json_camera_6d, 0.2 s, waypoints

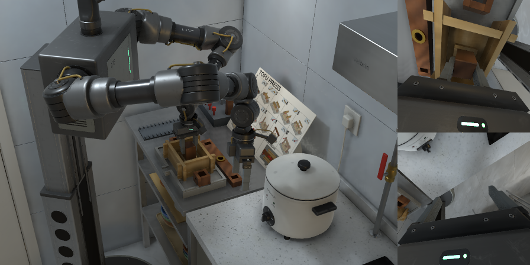R 126 137 1608, -4 93 36, 16 36 -92, 110. L -38 63 2051, 0 82 57, -91 23 -33, 39. Base. Camera 1316, 0 -83 -56
{"right": {"position": [0.126, 0.137, 1.608], "rotation": [0.986, -0.022, 0.168, 0.164, 0.357, -0.919], "gripper": 0.110}, "left": {"position": [-0.038, 0.063, 2.051], "rotation": [0.406, 0.526, -0.748, -0.914, 0.230, -0.335], "gripper": 0.039}, "base": [0.000, 0.000, 0.000]}

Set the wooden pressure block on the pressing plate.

{"right": {"position": [0.127, 0.138, 1.608], "rotation": [0.986, -0.022, 0.168, 0.165, 0.358, -0.919], "gripper": 0.110}, "left": {"position": [-0.037, 0.062, 2.050], "rotation": [0.406, 0.529, -0.745, -0.914, 0.226, -0.338], "gripper": 0.028}, "base": [0.000, 0.000, 0.000]}
